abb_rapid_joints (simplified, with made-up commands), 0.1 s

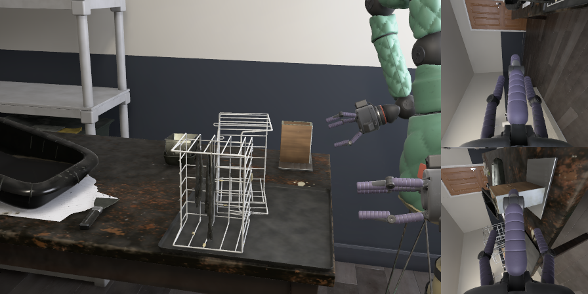R joints 105 -1 74 119 -59 -88 34, 161 -418 123, 69 -62 -38, -57 -16 -80, 88. L joints 20 39 23 85 -82 -56 -37, 685 150 237, 66 -73 -16, -47 -24 -85, 45. Torso joints 247. Camera 1267 597 555, -52 -79 -32, -84 55 2
T_ROB_R: MoveAbsJ [105.4,-0.6,74.1,119.2,-58.9,-88.4,34.2], v10, fine, tool0;
T_ROB_R: g_MoveTo 87.5;
T_ROB_L: MoveAbsJ [20.0,38.5,22.5,85.2,-81.8,-56.1,-37.4], v10, fine, tool0;
T_ROB_L: g_MoveTo 45.0;
Set_torso [246.7];

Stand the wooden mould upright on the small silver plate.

T_ROB_R: MoveAbsJ [117.7,-1.8,74.4,121.7,-71.0,-86.6,31.5], v500, fine, tool0;
T_ROB_L: MoveAbsJ [20.0,38.5,22.5,85.2,-81.7,-56.1,-37.4], v10, fine, tool0;
